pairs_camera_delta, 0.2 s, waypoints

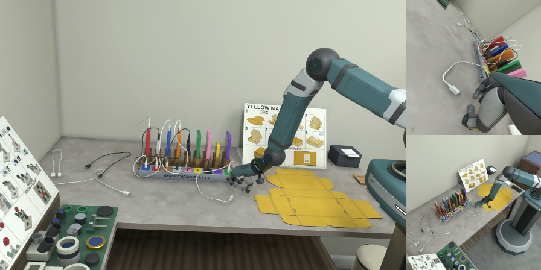R 144 217 1350, -3 84 55, -84 -32 45, 9, tips 18 30 107, 18 64 108, 7 44 74. Base. Camera 707, 10 -93 -37

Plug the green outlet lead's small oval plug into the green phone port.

position x=+0 y=+0 z=+0 grip=+1 thumb thumb_x=+0 thumb_y=-3 thumb_z=+0 index index_x=+0 index_y=-1 index_z=+0 middle middle_x=+0 middle_y=+0 middle_z=+0 | base forward=+0 left=+0 turn_left=+0.0
